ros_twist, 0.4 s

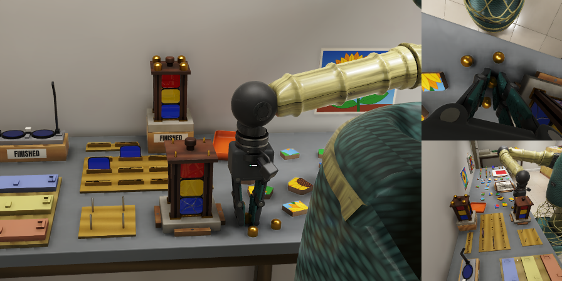R 527 112 821, -1 0 -100, 4 100 0, 17. Base. Camera -481 383 1426, 90 -17 -40, -17 -98 3

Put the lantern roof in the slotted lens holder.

twist: {linear: {x: 0.000, y: 0.000, z: 0.008}, angular: {x: 0.00, y: 0.00, z: 0.00}}
gripper: {position: 0.028}
cmd_vel: {linear: {x: 0.000, y: 0.000}, angular: {z: 0.000}}
